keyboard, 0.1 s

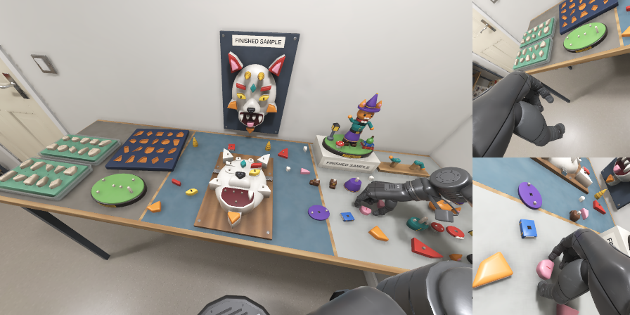R 472 534 319, 0 100 0, -83 0 55, 25, tips 15 19 124, 15 75 126, 6 44 74, -10 40 66, -22 39 60. L -485 324 18, 0 100 0, 35 0 -94, 24, tips 15 -20 124, 15 -74 125, 6 -44 74, -10 -40 66, -21 -39 59. Base. Camera 549, 1 68 74, 100 -1 0

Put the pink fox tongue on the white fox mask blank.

R> r1 x5 thumb 0 3 0 index 0 -3 0
